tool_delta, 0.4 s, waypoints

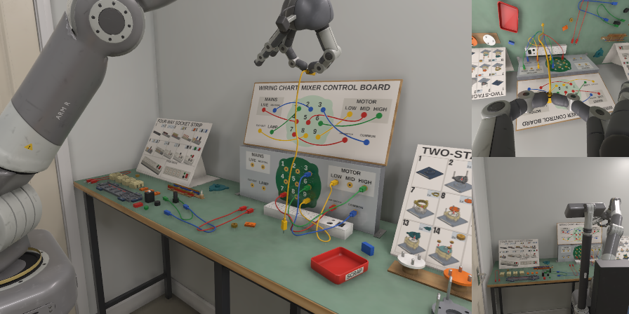R 172 -42 768, 16 88 45, -72 -21 66, 4, tips 0 -16 158, 30 126 156, 0 12 160, -30 126 155. Base. Camera 416, 0 22 98, 100 1 0

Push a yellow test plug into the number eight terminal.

R500500500500500500496t500514490i500500500m500479486r500500500 B500500500
